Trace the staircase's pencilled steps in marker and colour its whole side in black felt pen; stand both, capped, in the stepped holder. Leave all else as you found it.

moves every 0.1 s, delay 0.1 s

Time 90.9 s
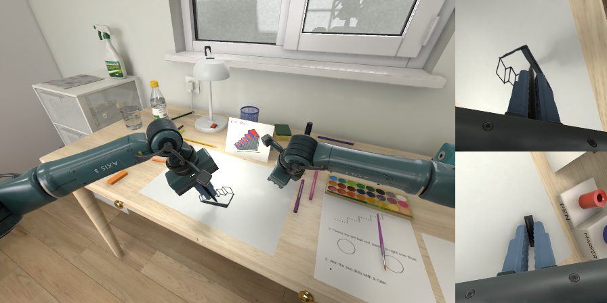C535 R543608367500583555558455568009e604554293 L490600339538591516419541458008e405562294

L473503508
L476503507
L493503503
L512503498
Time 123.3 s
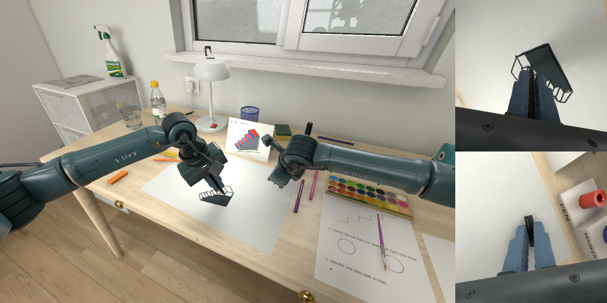C535 R543608367500583555558455568009e604554293 L500600345536592516418540458008e417560301

L489503504
L476503507
L475503507
L483503505
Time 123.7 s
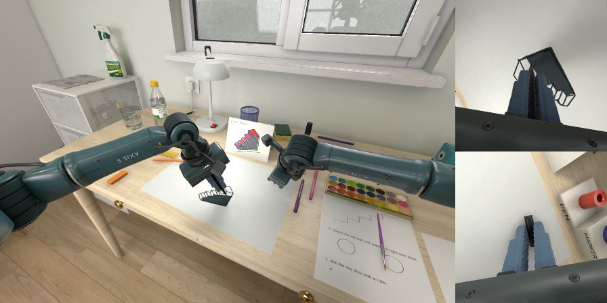C535 R543608367500583555558455568009e604554293 L496600346538591516419541458008e412560298

L492503503
hold
hold
L509503500
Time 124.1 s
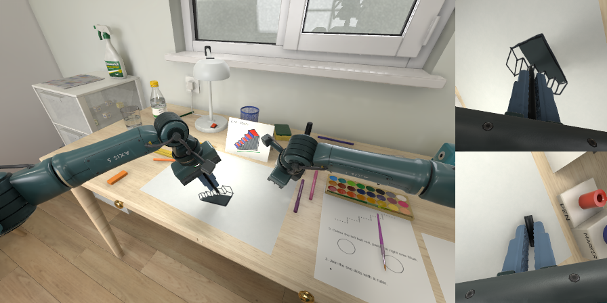C535 R543608367500583555558455568009e604554293 L493600347537592516418540458008e411560298

L519503498
L526503495
L522503496
L505503500
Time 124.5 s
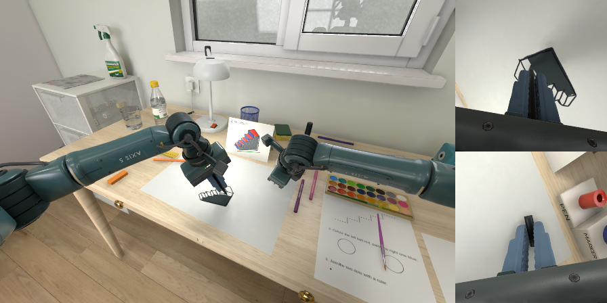C535 R543608367500583555558455568009e604554293 L500600345536592516418540458008e416560300

L486503505
L473503508
L474503507
L492503503
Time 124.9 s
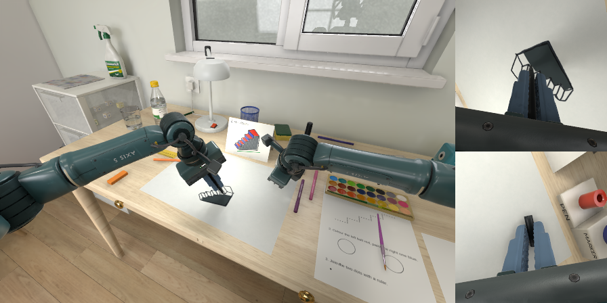C535 R543608367500583555558455568009e604554293 L494600347538591516419541458008e412560298

L513503498
L527503495
L527503495
L508503499
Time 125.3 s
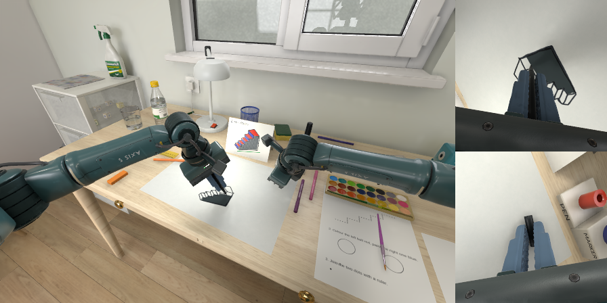C535 R543608367500583555558455568009e604554293 L501600346536592516418540458008e417560301

L486503504
L472503508
L473503508
L493503503
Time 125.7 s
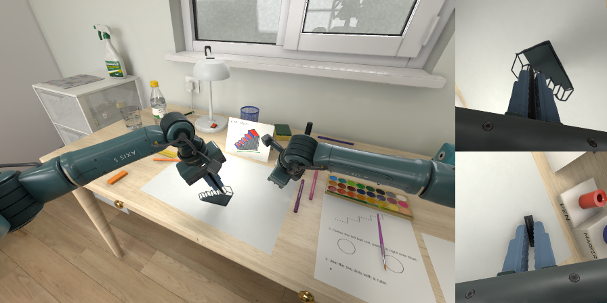C535 R543608367500583555558455568009e604554293 L494600347537591516418540458008e412560298

L514503498
L528503495
L526503495
L507503499
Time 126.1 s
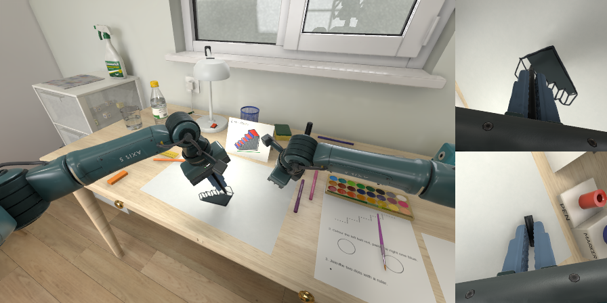C535 R543608367500583555558455568009e604554293 L501600346536592516418540458008e418560301

L486503504
L472503508
L473503508
L492503504
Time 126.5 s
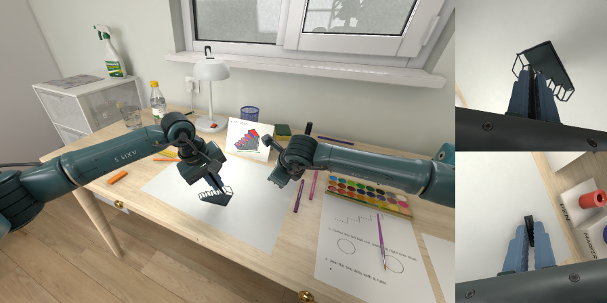C535 R543608367500583555558455568009e604554293 L494600348538591516419541458008e412560298

L514503498
L528503494
L526503495
L508503500
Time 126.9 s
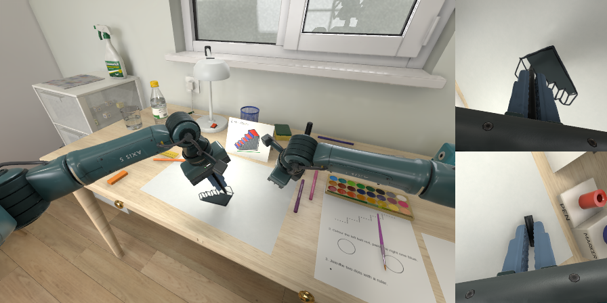C535 R543608367500583555558455568009e604554293 L500600346536592516418540458008e416560300

L487503505
L473503508
L474503507
L491503504
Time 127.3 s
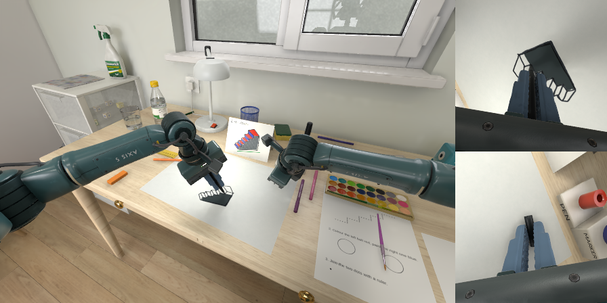C535 R543608367500583555558455568009e604554293 L496600348538591516419541458008e414560299

L513503499
L526503495
L526503495
L511503499
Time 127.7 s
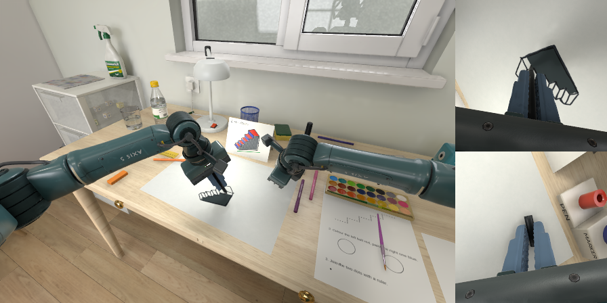C535 R543608367500583555558455568009e604554293 L501600346536592516418539458008e418560301

L495503503
L484503505
L484503505
L495503503
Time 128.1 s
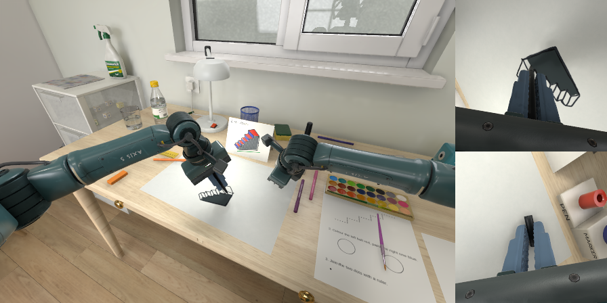C535 R543608367500583555558455568009e604554293 L498600347537591516419540458008e415560300

L507503500
L515503498
L516503498
L506503500
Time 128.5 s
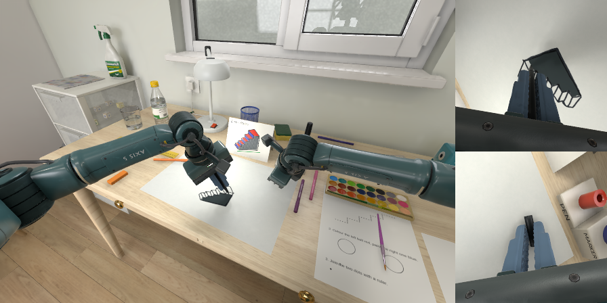C535 R543608367500583555558455568009e604554293 L502600347536592516418540458008e418560301

L494503502
L486503504
L485503505
L490503504
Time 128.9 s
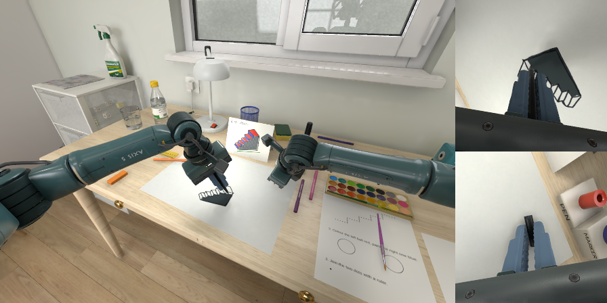C535 R543608367500583555558455568009e604554293 L499600347537591516418540458008e416560300

hold
hold
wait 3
L505503500
L511503499
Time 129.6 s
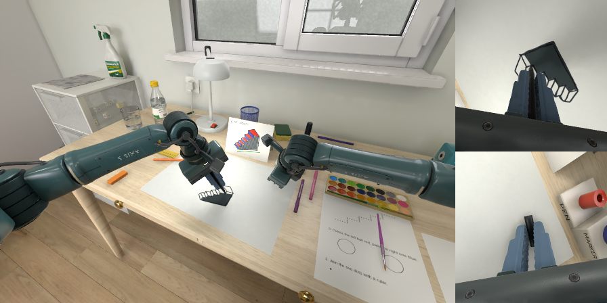C535 R543608367500583555558455568009e604554293 L498600348537592516418540458008e416560300

L515503498
L514503498
L504503500
L492503503
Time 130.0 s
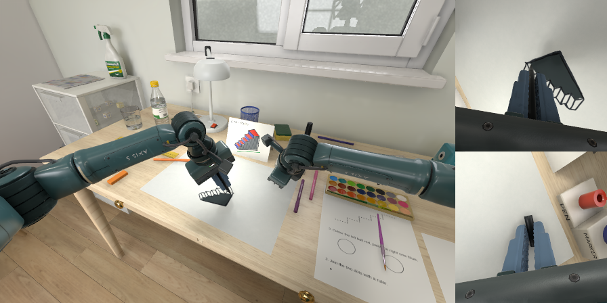C535 R543608367500583555558455568009e604554293 L502600347536592516418540458008e419560301

L484503505
L484503505
L496503503
L507503500
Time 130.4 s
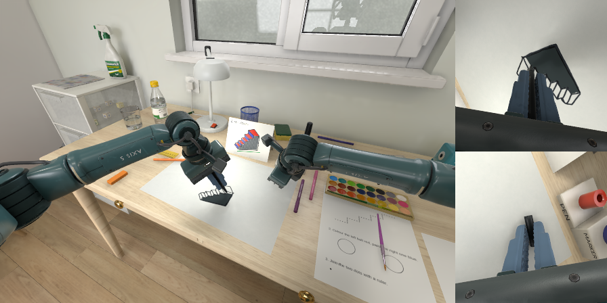C535 R543608367500583555558455568009e604554293 L499600348537591516419540458008e416560300

L515503498
L516503498
L505503500
L493503503
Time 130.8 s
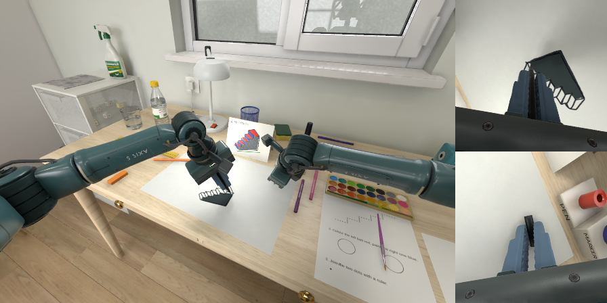C535 R543608367500583555558455568009e604554293 L502600347536592516418540458008e419560301

L484503505
L484503505
L495503503
L507503500
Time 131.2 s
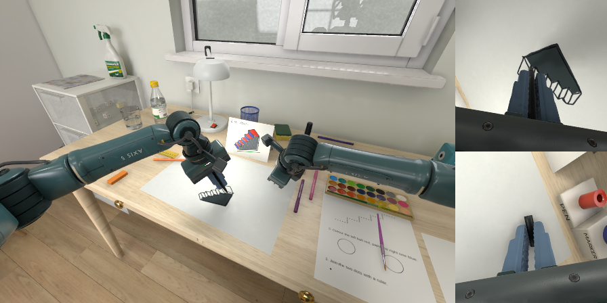C535 R543608367500583555558455568009e604554293 L499600348537591516419540458008e416560300

L515503498
L516503498
L505503500
L493503503
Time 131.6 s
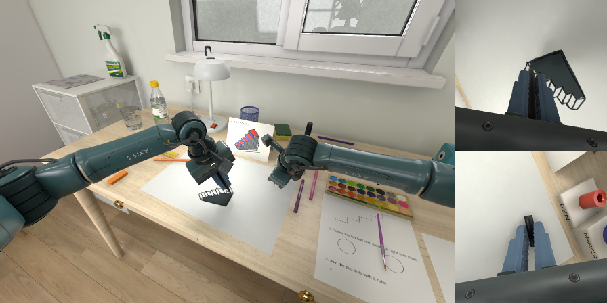C535 R543608367500583555558455568009e604554293 L503600348536592516418539458008e419560302

L485503505
L484503505
L495503503
L508503500
